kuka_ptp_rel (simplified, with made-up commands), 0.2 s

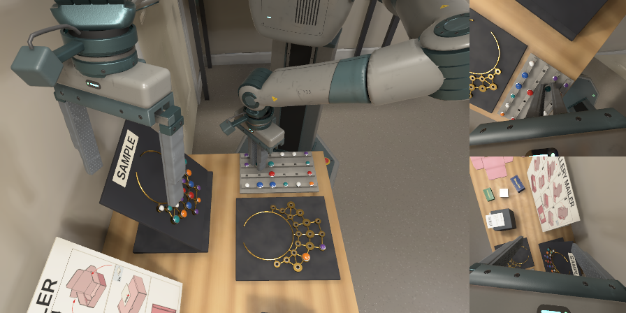R joints 102 0 -67 42 71 -103 38, 809 -31 352, 25 0 -97, 0 -100 0, 128. L joints 100 18 -117 116 89 -64 70, 488 36 21, 0 0 -100, -43 -90 0, 16. Torso joints 708. Base. Camera 961 211 697, -55 -28 -79, -40 91 -5

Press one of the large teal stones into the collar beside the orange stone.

R: PTP_REL {A1 0.00, A2 0.03, A3 0.01, A4 0.08, A5 0.00, A6 -0.02, A7 0.05}
L: PTP_REL {A1 1.06, A2 0.46, A3 0.77, A4 0.28, A5 1.37, A6 -0.67, A7 -0.65}
L: GRIP(0.3)
